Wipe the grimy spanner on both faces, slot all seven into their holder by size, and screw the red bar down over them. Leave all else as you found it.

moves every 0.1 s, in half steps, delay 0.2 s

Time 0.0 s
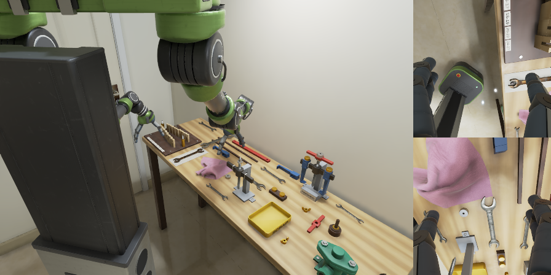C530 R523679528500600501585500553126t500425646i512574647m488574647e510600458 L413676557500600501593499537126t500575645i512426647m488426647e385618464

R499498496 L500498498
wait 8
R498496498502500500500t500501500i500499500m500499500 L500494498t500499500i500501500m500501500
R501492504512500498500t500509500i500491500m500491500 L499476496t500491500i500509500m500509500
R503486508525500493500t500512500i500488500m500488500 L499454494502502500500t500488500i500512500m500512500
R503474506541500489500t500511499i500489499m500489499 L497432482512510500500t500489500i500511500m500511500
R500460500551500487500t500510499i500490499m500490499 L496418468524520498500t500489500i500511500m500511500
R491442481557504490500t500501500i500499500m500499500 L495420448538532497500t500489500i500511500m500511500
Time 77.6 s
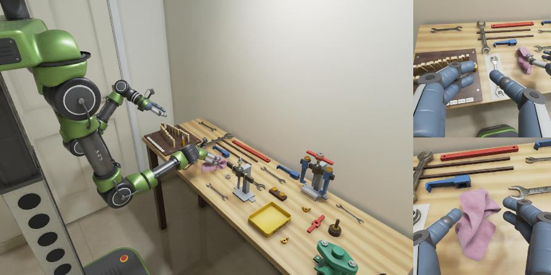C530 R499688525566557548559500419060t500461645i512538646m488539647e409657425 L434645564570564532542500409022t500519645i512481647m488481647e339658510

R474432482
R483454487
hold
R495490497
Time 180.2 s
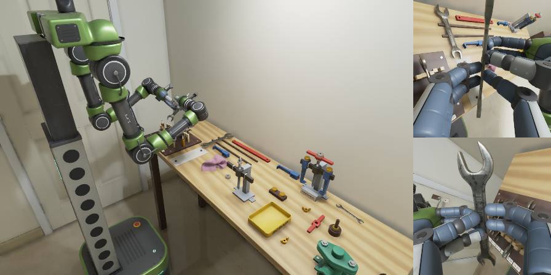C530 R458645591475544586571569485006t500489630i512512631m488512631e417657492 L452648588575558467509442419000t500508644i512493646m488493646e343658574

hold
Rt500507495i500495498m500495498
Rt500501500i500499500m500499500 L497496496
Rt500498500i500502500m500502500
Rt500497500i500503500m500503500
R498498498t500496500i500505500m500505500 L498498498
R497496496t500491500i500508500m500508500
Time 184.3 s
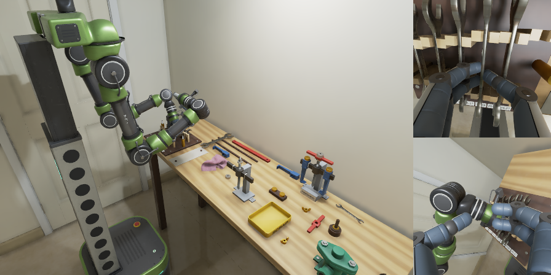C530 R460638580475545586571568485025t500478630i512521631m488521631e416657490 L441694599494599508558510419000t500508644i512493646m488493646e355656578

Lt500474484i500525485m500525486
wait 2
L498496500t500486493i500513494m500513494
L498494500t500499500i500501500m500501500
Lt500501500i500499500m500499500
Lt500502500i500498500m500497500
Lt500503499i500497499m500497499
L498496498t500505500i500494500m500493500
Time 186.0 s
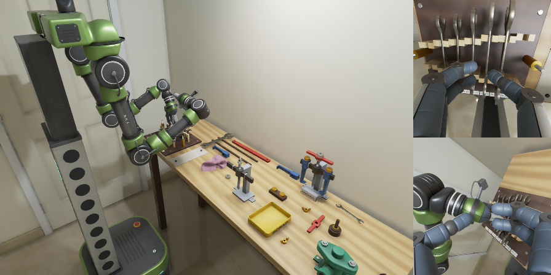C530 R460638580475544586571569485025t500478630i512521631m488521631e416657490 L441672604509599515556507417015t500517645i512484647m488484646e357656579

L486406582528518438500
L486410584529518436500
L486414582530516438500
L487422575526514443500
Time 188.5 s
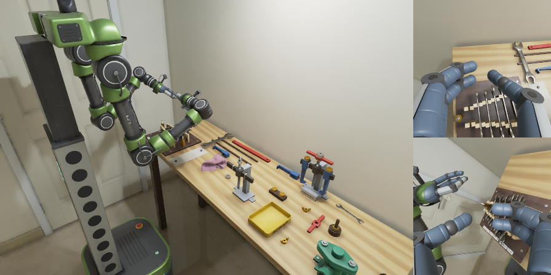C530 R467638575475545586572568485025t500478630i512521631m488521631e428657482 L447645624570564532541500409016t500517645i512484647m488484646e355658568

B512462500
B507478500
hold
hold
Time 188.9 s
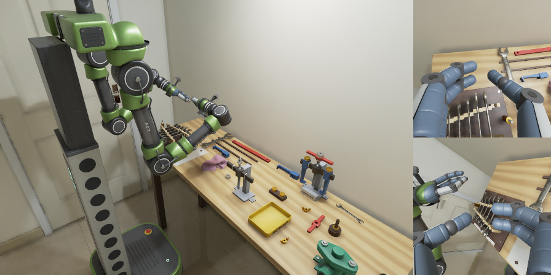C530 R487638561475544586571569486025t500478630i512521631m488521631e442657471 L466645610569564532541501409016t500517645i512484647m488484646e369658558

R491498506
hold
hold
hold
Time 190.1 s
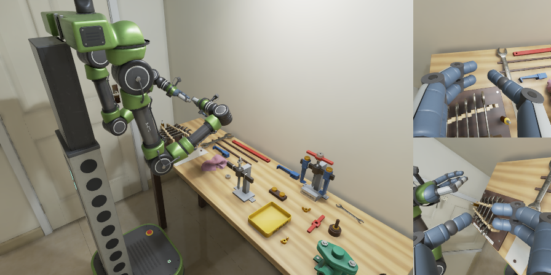C530 R485638562475545586571568485025t500478630i512521631m488521631e442657472 L464645612570564532541500409016t500517645i512484647m488484646e369658558

R528560544467508500500
R539578558457512499500
R547592569449514501500
R549598572445516500500
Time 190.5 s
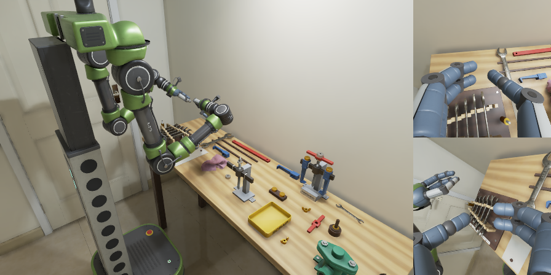C530 R488645567477555581571566475031t500475630i512523631m488523631e446656475 L465645611570564532541500409016t500517645i512484647m488484646e369658558

R550600574443516500500
R550602574443516500500
R552602576443516500500
R552602576445516500500
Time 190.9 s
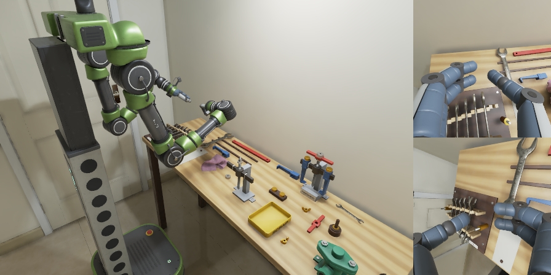C530 R499665581483580558566553447031t500475630i512524631m488524631e455653486 L465645612570564532542500409016t500517645i512484647m488484646e369658558

R550600574447516499500
R547596569449514499500
R539580558457512497500
R530560543467508498500
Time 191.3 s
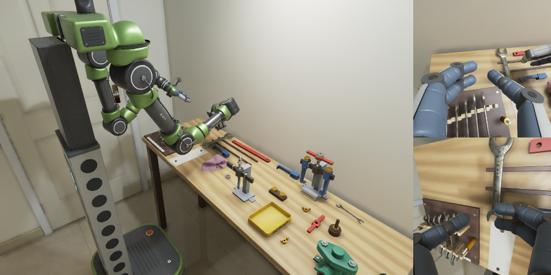C530 R507680592486593535561536429031t500475630i512524631m488524631e466644501 L465645612570564532542500409016t500517645i512484647m488484646e369658558

R516534524479506498500
hold
hold
R500498498
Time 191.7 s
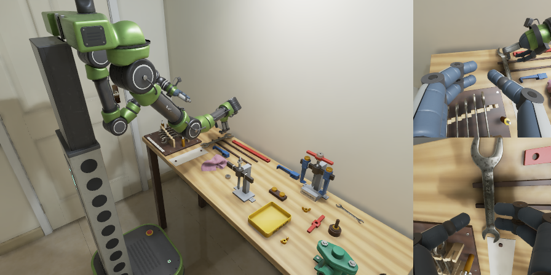C530 R511691598487598517558521421031t500475630i512524631m488524631e471636510 L465645612570564532541500409016t500517645i512484647m488484646e369658558

hold
hold
R497522496
R495546495
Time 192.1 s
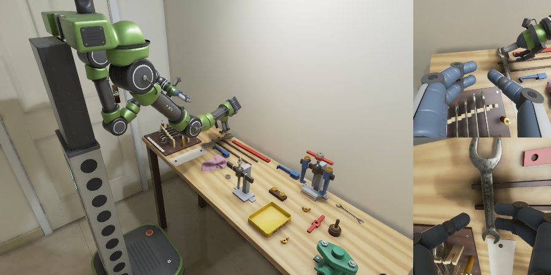C530 R512691598488598517557520421031t500475630i512524631m488524631e471636510 L464645612570564532541500409016t500517645i512484647m488484646e369658558

R493570493
R493576493502502500500
R495570495
R497558494
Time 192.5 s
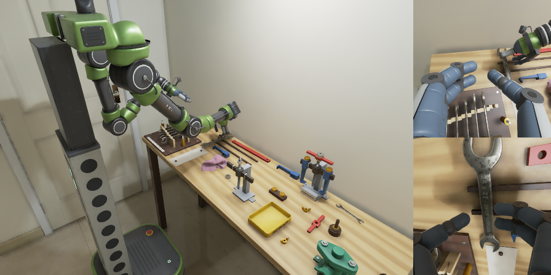C530 R511700598488598517557521421031t500475630i512524631m488524631e471636510 L464645612570564532541500409016t500517645i512484647m488484646e369658558

R499534496
R498516498500500500500
R498502498
hold
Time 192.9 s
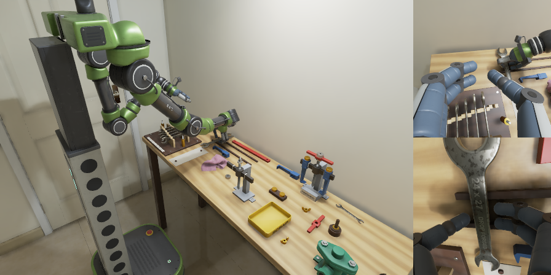C530 R511708598488598517557521420031t500475630i512524631m488523631e472635511 L465645612570564532541500409016t500517645i512484647m488484646e369658558

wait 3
Rt500506500i500495500m500495500 Lt500504500i500497500m500497500
hold
Rt500506500i500495500m500495500
Rt500506500i500495500m500495500
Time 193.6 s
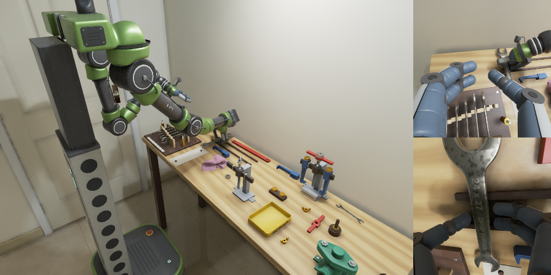C530 R511708598488598517557521420024t500479630i512520631m488520631e472635511 L465645612570564532541500409020t500519645i512482647m488482646e369658558

Rt500506500i500495500m500495500
Rt500500499i500495500m500495500
Ri500497500m500499500
Rt500505497i500497498m500497498
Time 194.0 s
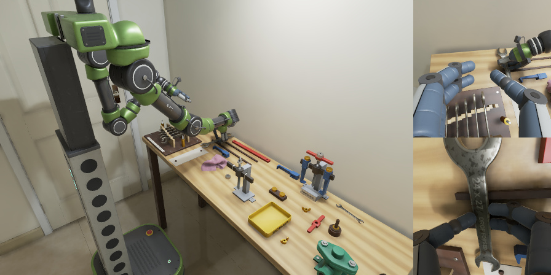C530 R511708598488598517557521420015t500484630i512516631m488516631e472635511 L464645612570564532541500409022t500520645i512481647m488481646e369658558

Rm500498498
Rt500506498
Rm500498499
R500500498t500505498i500496498m500497498
Rm500496498
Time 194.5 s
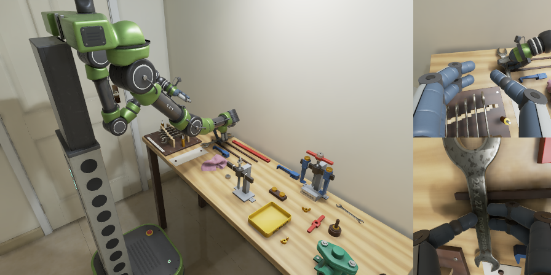C530 R511708598488598517557521421013t500486628i512515631m488516630e472635511 L464645612570564532541500409022t500520645i512481647m488481646e369658558

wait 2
Rt500506497i500495497m500495498
hold
R498498498t500507496i500494497m500494497
hold
R498494498t500508496i500493497m500493497
R500490498
R500484498t500509495i500492496m500492497
R500472498t500510494m500492496
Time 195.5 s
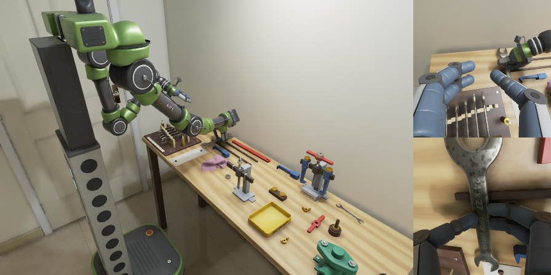C530 R511708598488598517557521420012t500486629i512515630m488515630e472635511 L465645612570564532541500409022t500520645i512481647m488481646e369658558

R498456498t500511493i500492496m500491496
R497432496502500500500
R495406495504498499500t500512492m500490495
R490388488512496500500
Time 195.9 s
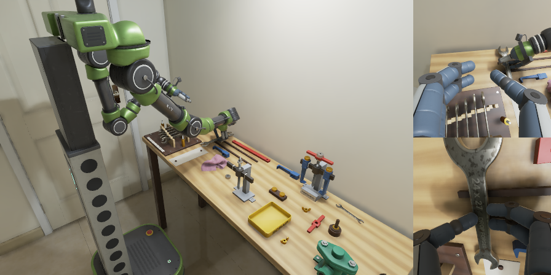C530 R511703598488598517557521420012t500486629i512514630m488515630e470637510 L465645612570564532541500409022t500520645i512481647m488481646e369658558

R477380474522494500500t500514491i500491495
R464384460537490502500 L498496488496502499500
R452388446549486501500i500490495m500489494 L499490474487506498500
R442396439559484500500t500515490m500488494 L499482451475514496500
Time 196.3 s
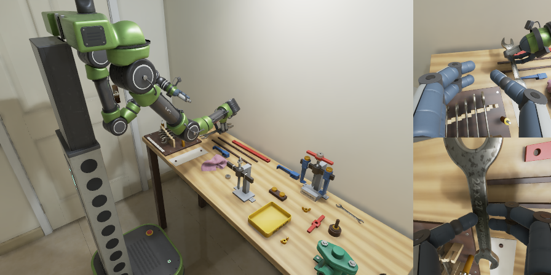C530 R509685596488596525559527424012t500486629i512514630m488515630e466643503 L465645612570564532541500409022t500520645i512481647m488481646e369658558

R440400436563484499500 L500474433462520494500
R438404436565482501500 L501470416454526494500
R438406436565482501500t500516488i500489494m500487493 L503466404446528493500
R440410437565482501500 L503466402444530494500
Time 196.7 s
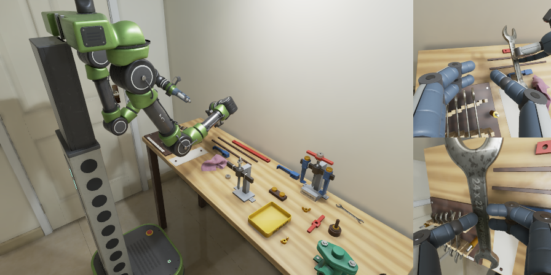C530 R498666585484580558566552445012t500486629i512514630m488515630e456652488 L465641601574566512532481407022t500520645i512481647m488481646e370658559

R443414441561484499500 L503466404446528493500
R450424450555486500500t500518487i500488493m500486492 L501472416452526492500
R458438461545488500500 L502476433462520494500
R473456472531492501500 L500484453475514496500
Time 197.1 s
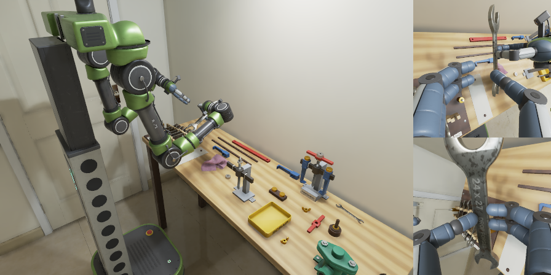C530 R489652577479558578570565470012t500486629i512514630m488515630e446656477 L466636586575563483518455412022t500521645i512481647m488481646e371658560

Rt500519486i500487493m500485492 L500492476486508499500
R495490493506498501500
Rt500520485i500486493m500484491
R498498498
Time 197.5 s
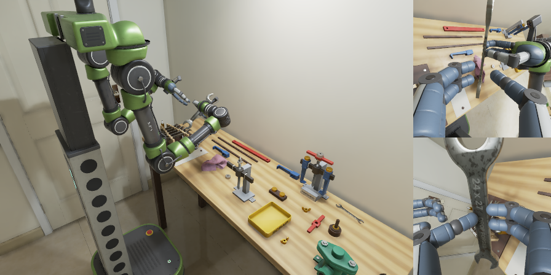C530 R485645573476544586571569485012t500486629i512514630m488516630e443657474 L466634578574558468510442419022t500521645i512481647m488481646e371658559

L498498498
L499500496
L505510491
L513522483502500498500
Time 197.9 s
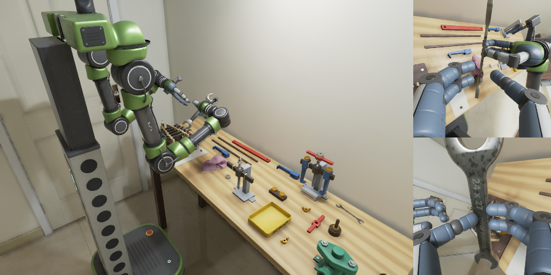C530 R485645573475544586571569485012t500486629i512514630m488515630e443657474 L466634578574558467510442419022t500521645i512481647m488481646e371658559

L524538473
L533548468
L537548467502500500500
L538542473
